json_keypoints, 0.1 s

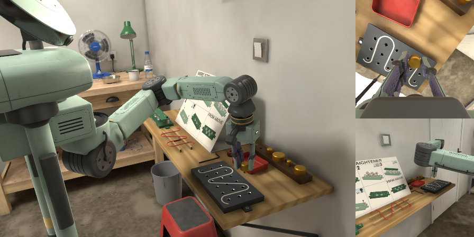R 630 -214 95, 15 3 -99, 24 -97 0, 28. Base. Camera 32 -711 536, 54 77 -35, 80 -60 -6
{"arm": {"points": [612.7, -217.8, 213.9, 624.7, -190.7, 95.2, 636.1, -236.9, 95.3]}, "base": [0.0, 0.0, 0.000]}

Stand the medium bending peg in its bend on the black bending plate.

{"arm": {"points": [592.1, -228.3, 195.1, 604.2, -206.3, 76.2, 613.2, -242.9, 76.3]}, "base": [0.0, 0.2, 0.000]}
